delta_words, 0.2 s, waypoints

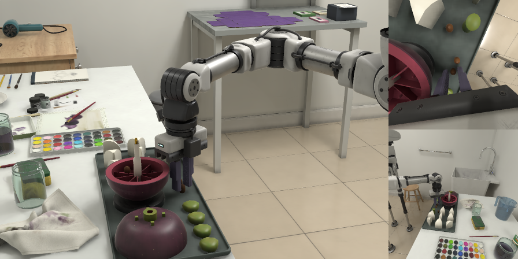R -31 540 1049, 0 100 0, 73 0 69, 22. Camera 568, 0 37 93, 100 1 0

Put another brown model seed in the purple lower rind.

R right 0 close 4
